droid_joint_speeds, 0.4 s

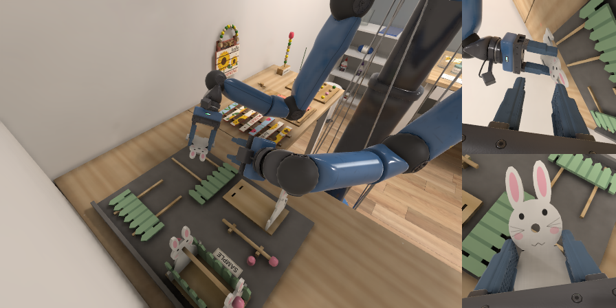R joints 46 7 110 39 -94 104, 486 -439 922, 65 23 -72, 55 -80 25, 56. L joints -31 42 62 61 -87 -14, 516 -271 1028, -31 -84 -45, 63 18 -76, 36. Torso joints 667. Base. Camera 877 -34 1438, -58 -40 -70, -61 79 5

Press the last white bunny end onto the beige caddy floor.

[0.10, -0.03, 0.12, 0.67, -0.26, -0.87, 0.51, 0.00, 0.00, 0.00, 0.00, 0.00, 0.00, 0.62, 0.000, 0.000, 0.000, 0.000]
